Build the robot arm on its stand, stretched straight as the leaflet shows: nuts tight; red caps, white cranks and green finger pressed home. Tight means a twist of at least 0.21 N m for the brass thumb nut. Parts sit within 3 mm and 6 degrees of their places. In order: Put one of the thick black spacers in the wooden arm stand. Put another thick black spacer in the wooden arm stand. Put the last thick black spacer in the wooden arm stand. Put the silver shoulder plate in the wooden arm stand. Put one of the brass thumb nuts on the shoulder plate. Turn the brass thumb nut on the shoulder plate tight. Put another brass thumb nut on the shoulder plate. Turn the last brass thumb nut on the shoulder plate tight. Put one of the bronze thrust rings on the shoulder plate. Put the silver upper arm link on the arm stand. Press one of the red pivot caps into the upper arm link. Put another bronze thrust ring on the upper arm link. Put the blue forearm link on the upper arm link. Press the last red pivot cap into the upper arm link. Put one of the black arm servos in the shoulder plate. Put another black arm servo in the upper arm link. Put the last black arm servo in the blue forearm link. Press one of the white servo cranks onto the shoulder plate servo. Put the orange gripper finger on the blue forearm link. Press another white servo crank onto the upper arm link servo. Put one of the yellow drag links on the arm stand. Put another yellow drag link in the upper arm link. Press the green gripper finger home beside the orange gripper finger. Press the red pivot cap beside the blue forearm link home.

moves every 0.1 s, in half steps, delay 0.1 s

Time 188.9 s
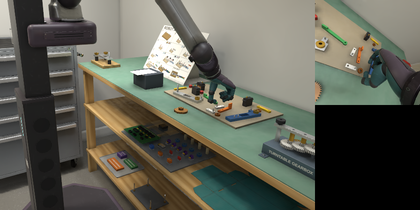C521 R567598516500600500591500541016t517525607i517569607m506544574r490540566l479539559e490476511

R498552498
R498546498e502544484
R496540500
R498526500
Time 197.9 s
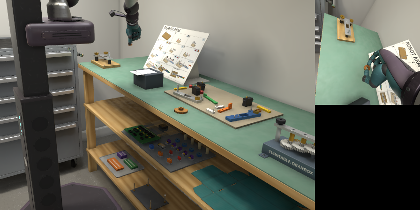C521 R467567658500600499503501600007t517531607i518562608m507545563r490543556l478541551e480448574

R417498613500492500500e435500618
R417496615e425500616
R417496615500494500500
R417496615502494500500
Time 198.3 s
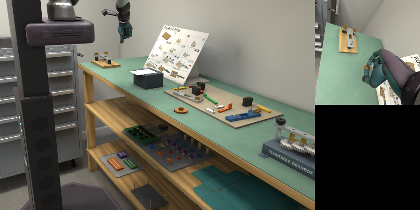C521 R453568677500600499499501600007t517531607i518562608m507545563r490543556l478541551e471450592

R417498613502492500500
R418506610
R422518606500494500500
R436550588e475584575
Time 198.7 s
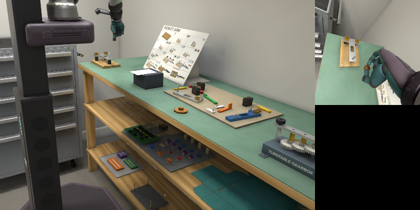C521 R440568696500600499495501600007t517531607i518562608m507545563r490543556l478541551e464456607

R453582562500496500500
R474594533
R488586514
R496558502
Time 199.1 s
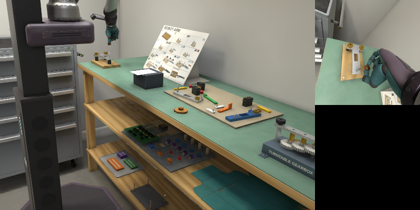C521 R431578708499600498493502600007t517531607i518562608m507545563r490543556l478541551e460469618

hold
hold
R502502496502500500500
hold
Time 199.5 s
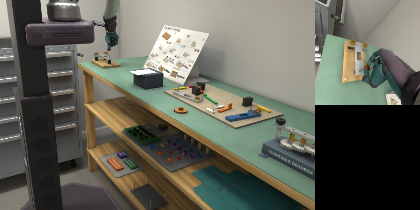C521 R431586709499600498493502600007t517531607i518562608m507545563r490543556l478541551e457473621

hold
hold
hold
R498504496499500506500
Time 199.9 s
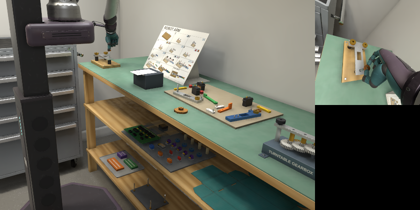C521 R431586709499600499493501600007t517531607i518562608m507545563r490543556l478541551e457473622

R500508498499500512500
R502510498500500514500
R502510498
R500508496
